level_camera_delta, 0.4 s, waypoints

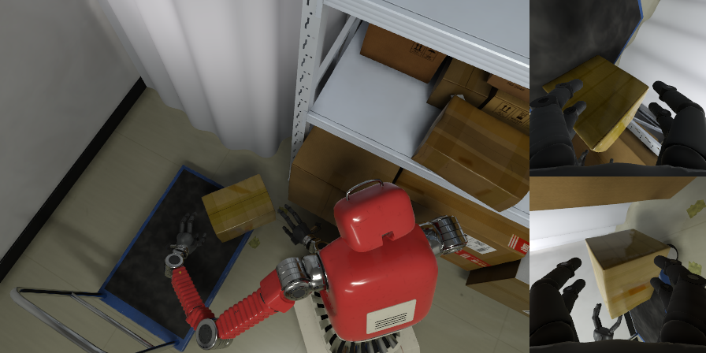R 37 1665 388, -57 43 70, 17 89 -41, 103, tips 18 -59 147, 18 60 147, -18 59 147, -18 -60 146. L -352 1669 359, 21 58 79, -25 -75 61, 99, tips 18 58 147, 18 -58 147, -18 -58 147, -18 58 147. Camera 2025, -3 94 33, 100 3 0

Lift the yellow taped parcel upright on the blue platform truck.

R500515502501500500499t500500500i500501500m500499501r500500500 L499513502501500500501t500500500i500500500m500500500r500500500
